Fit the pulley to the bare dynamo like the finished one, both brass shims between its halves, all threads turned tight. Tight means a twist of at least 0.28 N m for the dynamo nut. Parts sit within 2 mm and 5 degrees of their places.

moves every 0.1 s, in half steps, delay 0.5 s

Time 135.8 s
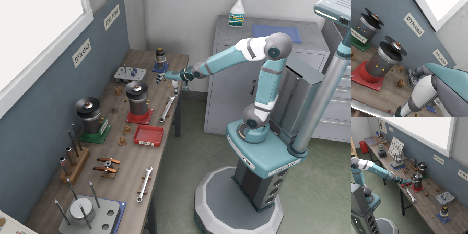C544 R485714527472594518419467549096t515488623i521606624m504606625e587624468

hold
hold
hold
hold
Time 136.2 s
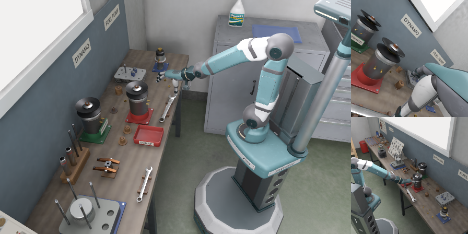C544 R485713527471594518420466549096t515488623i521606624m504606625e587624468

hold
hold
hold
hold
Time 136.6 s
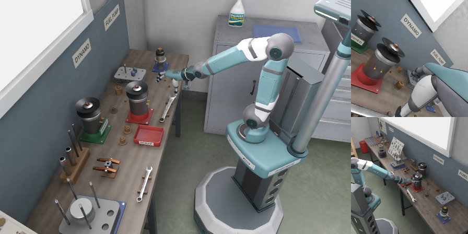C544 R485713527471594518420466549096t515488623i521606624m504606625e587624468

hold
hold
hold
hold
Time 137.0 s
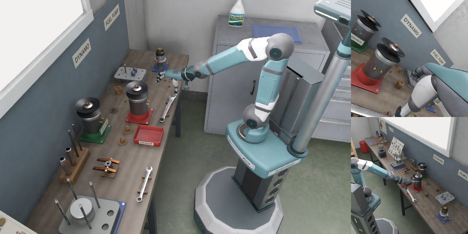C544 R485713527471594518420466549096t515488623i521606624m504606625e587624468

done
